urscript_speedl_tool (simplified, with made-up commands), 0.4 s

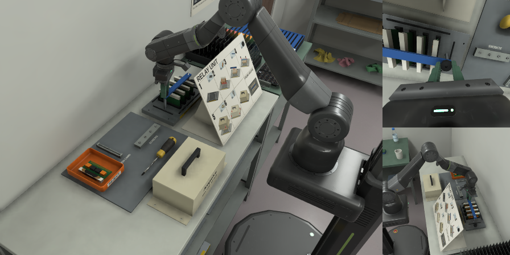R -64 828 1108, 0 100 0, -24 0 -97, 27. Base. Camera 934, 4 68 74, 100 -5 0

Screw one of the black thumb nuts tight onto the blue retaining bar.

speedl(in_tool([0.000, -0.001, 0.000, 0.00, 0.00, 0.00]), a=5)
rq_move(159)
set_base([0.000, 0.000, 0.000])
